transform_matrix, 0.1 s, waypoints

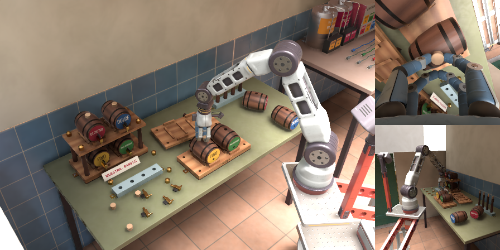R 767 -224 157, 5 0 -100, -10 99 0, 18, tips 18 -16 146, 18 17 146, -18 5 142, -18 -5 142. Base. Camera 925 1134 1329, -5 -78 -63, -100 6 0
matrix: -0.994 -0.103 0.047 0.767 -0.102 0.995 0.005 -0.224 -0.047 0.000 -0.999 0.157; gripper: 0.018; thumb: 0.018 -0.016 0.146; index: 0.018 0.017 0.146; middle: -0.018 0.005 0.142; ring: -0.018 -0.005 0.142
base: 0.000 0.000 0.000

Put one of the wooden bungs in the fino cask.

matrix: -0.992 -0.118 0.052 0.767 -0.118 0.993 0.007 -0.224 -0.053 0.001 -0.999 0.148; gripper: 0.003; thumb: 0.018 0.005 0.136; index: 0.018 -0.015 0.130; middle: -0.018 -0.013 0.132; ring: -0.018 0.013 0.132
